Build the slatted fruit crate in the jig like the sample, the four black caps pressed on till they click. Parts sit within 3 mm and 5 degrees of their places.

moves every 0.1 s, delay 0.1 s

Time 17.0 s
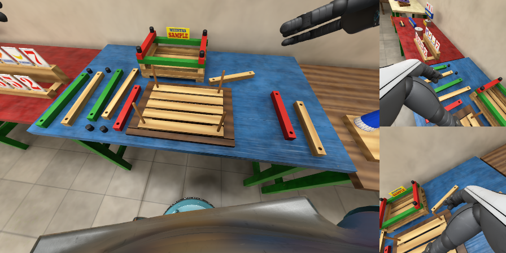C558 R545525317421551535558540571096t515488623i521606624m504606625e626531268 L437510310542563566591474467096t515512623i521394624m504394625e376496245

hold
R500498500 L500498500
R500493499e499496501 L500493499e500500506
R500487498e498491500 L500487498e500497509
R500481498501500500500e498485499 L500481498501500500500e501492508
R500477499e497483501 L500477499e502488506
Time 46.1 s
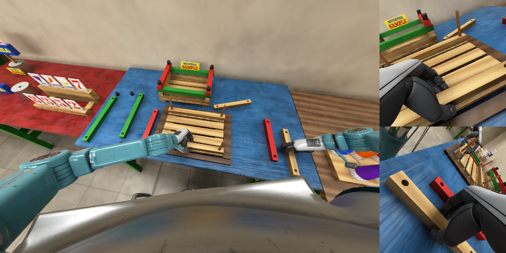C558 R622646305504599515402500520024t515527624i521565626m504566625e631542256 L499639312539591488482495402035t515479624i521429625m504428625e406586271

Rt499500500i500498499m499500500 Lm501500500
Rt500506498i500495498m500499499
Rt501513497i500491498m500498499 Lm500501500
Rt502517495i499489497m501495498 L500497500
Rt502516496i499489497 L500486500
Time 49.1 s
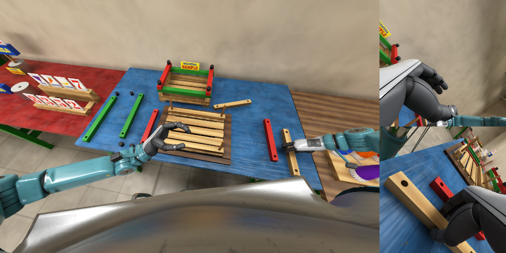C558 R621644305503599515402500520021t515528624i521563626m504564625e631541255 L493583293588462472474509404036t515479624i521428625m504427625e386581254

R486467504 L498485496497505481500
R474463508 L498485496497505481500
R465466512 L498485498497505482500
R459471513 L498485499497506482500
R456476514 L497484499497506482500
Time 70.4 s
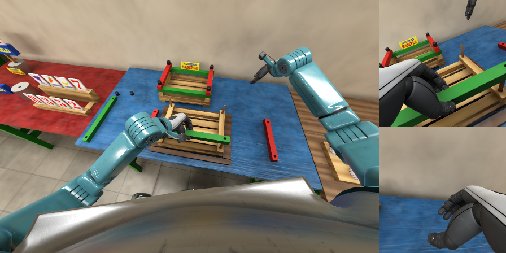C558 R581600382467591526563500578041t515519624i521575625m504575625e606573282 L498611311542590491481499402021t516472625i521436626m504435625e418601255

L500508500
L500505500t503484495
Le498499501
hold
hold
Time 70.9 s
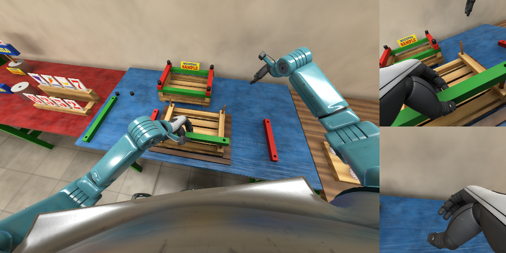C558 R581600382467591526563500578041t515519624i521575625m504575625e606573282 L498614312542590491481499402021t517472624i521436626m505435625e417601254

L500507500
L500514501
L500522501501500500500
L500526501
L500523500
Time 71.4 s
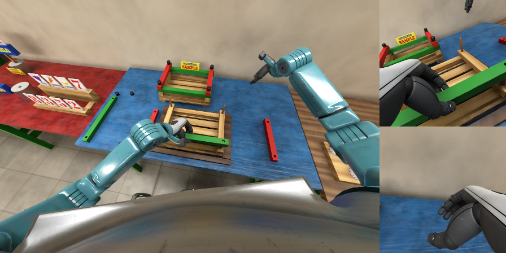C558 R581600382467591526563500578041t515519624i521575625m504575625e606573282 L498621312542591492481500402021t517472624i521436626m505436625e417602250

L500516499t501487497i499508498m500504499
L500509499t500496499i500503499m500501499
L500503500500499501500t500501500i500499500m500499500
L500500500t500501500i500499500m500499500
Lt500501500i500498500m500498500
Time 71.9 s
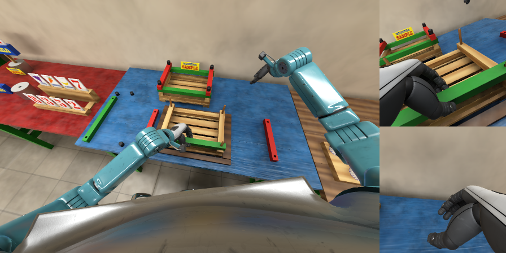C558 R581600382467591526563500578041t515519624i521575625m504575625e606573282 L498627312541591492481500402024t516474625i521435626m504435625e417603248

Lt500502500i500498500m500497500
Lt500505500i500494500m500494500
Lt500506500i500494500
Lt499503500
hold
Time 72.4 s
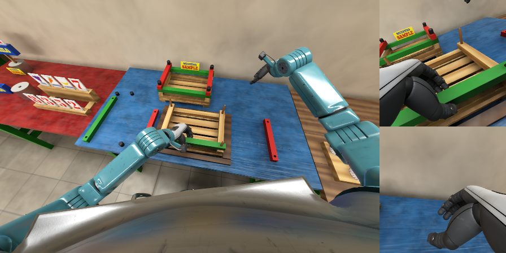C558 R581600382467591526563500578041t515519624i521575625m504575625e606573282 L498627312541591492482500402035t516479625i521429626m504429626e417603248

L499490501500499500500
L496478502500497500500
L484472507500492500500
L470472514500487500500e490495506
L460475518500483500500e486494504
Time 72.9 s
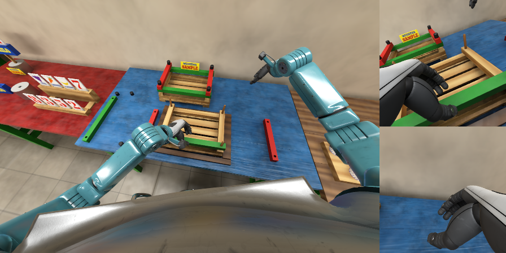C558 R581600382467591526563500578041t515519624i521575625m504575625e605573282 L493618314542591496490500401036t515479625i521428626m504428626e415602251

L455478518500482500500e485494501
L453481517500482500500t500502500i500498500m500497500e485494499
L453483515500482500500e485494499
L452485513500482500500
L451485512500482500500
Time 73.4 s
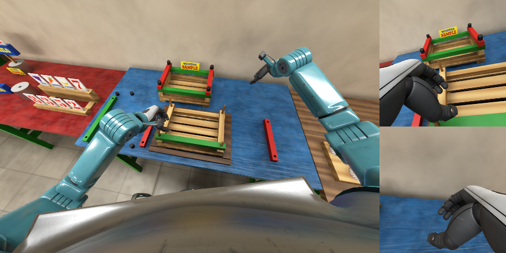C558 R581600382467591526563500578041t515519624i521575625m504575625e606573282 L469607324541591510523500403039t515480625i521426626m504425626e407598250

L450486510500482501500
L450487508500482501500
L449489506500482500500
L449490505500481500500
L449492503500481500500e485493493
